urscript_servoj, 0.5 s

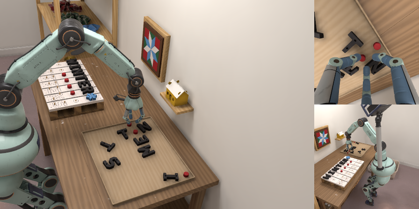R joints 14 33 93 4 46 -39, 502 -127 75, -1 1 -100, 92 38 0, 32, tips 0 -24 147, 21 12 147, -21 12 147. Torso joints 246. Base. Camera -41 -1250 1077, 42 70 -58, 88 -46 9
servoj([0.2424, 0.5759, 1.6175, 0.0674, 0.8023, -0.6767])
rq_move(198)
set_thumb([0.000, -0.024, 0.147])
set_index([0.021, 0.012, 0.147])
set_middle([-0.021, 0.012, 0.147])
set_torso([0.246])
set_base([0.000, 0.000, 0.0000])

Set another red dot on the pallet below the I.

servoj([0.2795, 0.6550, 1.5504, 0.0645, 0.7836, -0.7033])
set_thumb([0.000, -0.023, 0.147])
set_index([0.021, 0.011, 0.147])
set_middle([-0.020, 0.012, 0.146])
